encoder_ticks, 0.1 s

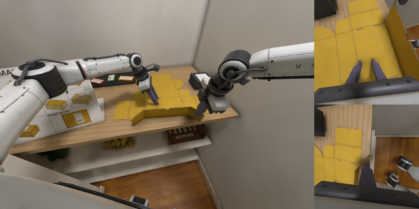R joints 121 25 -124 102 -74 58 -40, 494 -96 924, 19 8 -98, -93 -29 -21, 0. L joints 87 31 -94 68 105 -67 -43, 599 125 868, 9 -37 -92, -97 -23 0, 39. Torso joints 325. Base. Head 13 45. Camera 148 18 1297, 69 16 -71, 22 -98 0
3419,2335,635,3206,1207,2707,1587,0,3042,2402,982,2820,3242,1280,1553,39,325,0,0,2048,2193,2562

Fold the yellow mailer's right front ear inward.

3380,2326,615,3205,1164,2668,1610,0,3032,2397,976,2816,3240,1285,1550,40,325,0,0,2048,2193,2562
